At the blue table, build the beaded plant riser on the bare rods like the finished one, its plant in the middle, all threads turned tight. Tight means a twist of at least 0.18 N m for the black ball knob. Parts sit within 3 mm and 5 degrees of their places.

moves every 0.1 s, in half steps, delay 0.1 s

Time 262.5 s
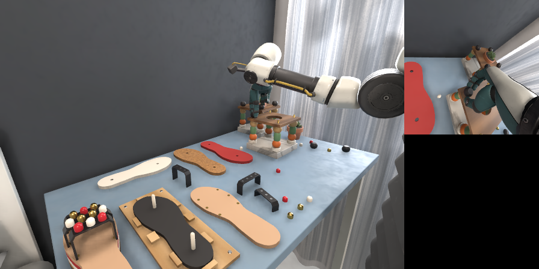C520 R550551446501600500503500600024t515527624i524566625m506566624r490543556l478542551e601522366

R499494498500378503500
R500492497500380503500
R498492497500382503500
R498494497501384504500
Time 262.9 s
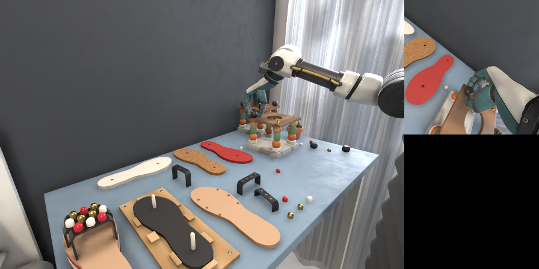C520 R550551446501600500428501569024t515527623i524567625m506566624r490543556l478542551e619524374

R499494496501388504500i500498499
R499492496500390503500m500499500
R498492497500390503500
R498492497500392503500i500497499
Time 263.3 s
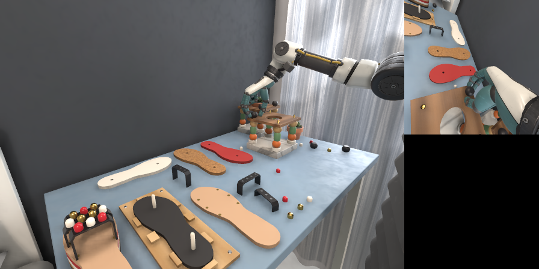C520 R549551446501600500400501498024t515527623i524567625m506567625r490543556l478542551e625515388

R499492496500398503500m500498499
R499492496498408501500
R500492497498438501500
R501494494500472500500i500500501
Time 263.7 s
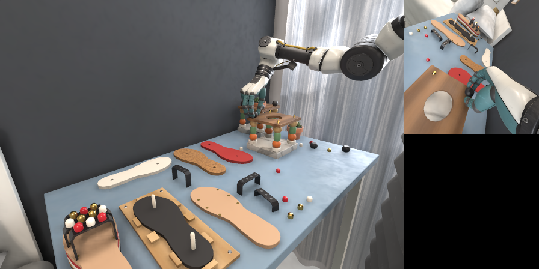C520 R549551446500600500424500435023t515527623i524565624m506565624r490543556l478542551e610504397

hold
Ri500501500
Rm500501500
Rt500503501i499498500m500503501r500498510l501497508
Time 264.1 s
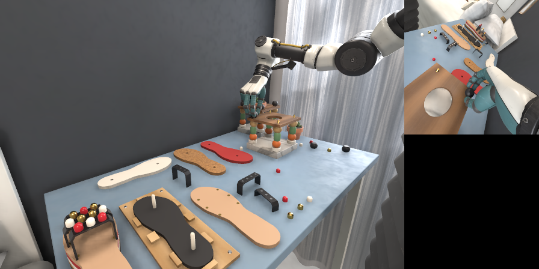C520 R549551446500600500428500431023t515527623i524565625m506565624r490543556l478542551e606501398

R499496498500504500500
R500496497500520500500
R502496499500552500500t501509497i499498499m500496499r500500502
R503498498500582500500t502520493i499493498m500490497r500500497l500501498
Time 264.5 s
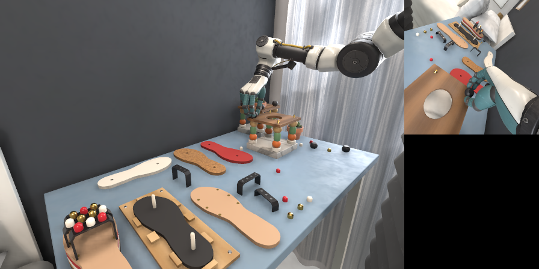C520 R549551446500600500424500435023t515528625i524564625m506568625r490540565l479538559e607502398

R502498496501598502500t504529487i498487495m500485494l501500497
R499496496501604502500t504530486i498483494m499485494l501500497
R498496497500606500500t505530486i497482493m499484493r500500497l501501497
R498496497500608500500t505531486i497481493m499482493l500500498
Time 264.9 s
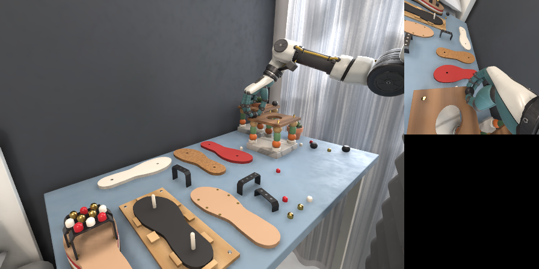C520 R550551446500600500400500502016t514533623i524564625m506565624r490540562l479539556e624513391

R499498498500610500500t504528488i497483494m500485494r500500497l500500498
R499498498502612499500t504525490i497485495m501488495r500501497l500500498
R500498500502614499500t503520493i497490497m501491497l500501498
R500498500502616499500t502515495i498492498m500493498r500501498l500501498
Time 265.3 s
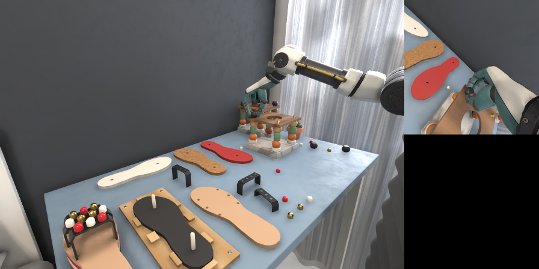C520 R549551446500600500424500565016t515533623i525563625m505563624r490541559l479539554e623523376

R500498500499618498500t501513496i498493498m500495498r500501498
R500498500499622498500t500511497i499494498m500496498l500501499
R500498500500620497500t500510497i498493498m500497499r499501499
R502498499500620497500t501512497r499501499l500501499
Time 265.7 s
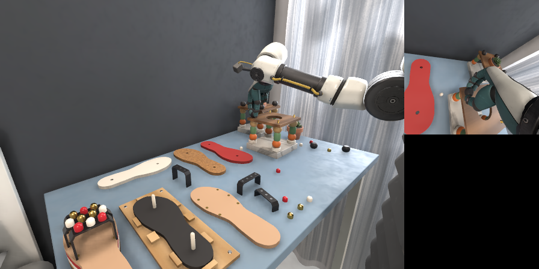C520 R549551446499600499496501600018t515531624i524564625m506563624r490542557l478540552e605523366

R502498499500618497500t502516495i498491497m500495498
R504498499500616497500t502518494m500493498
R503496498502602499500t502519494i499490497
R505496496502560499500t503520494m500493498
